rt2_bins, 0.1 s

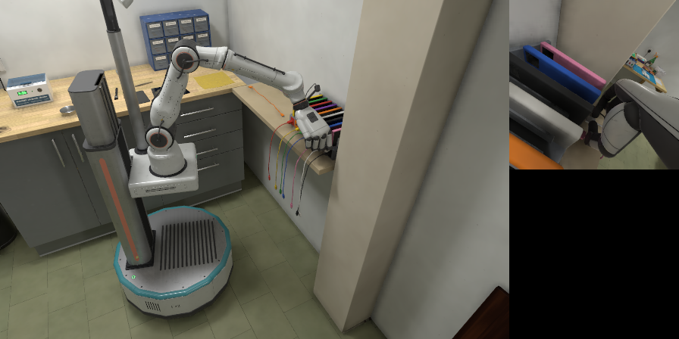R 700 -178 927, 13 7 -99, 36 -93 -1, 1, tips 25 50 155, 26 82 157, 9 64 89, -15 61 80, -31 59 72. Base. Camera 241 -1273 1728, 13 78 -61, 98 -18 -1

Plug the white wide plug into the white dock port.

0 128 128 128 128 128 128 254 128 128 128 128 128 128 128 128 128 128 128 128 128 128 128 128 128 128
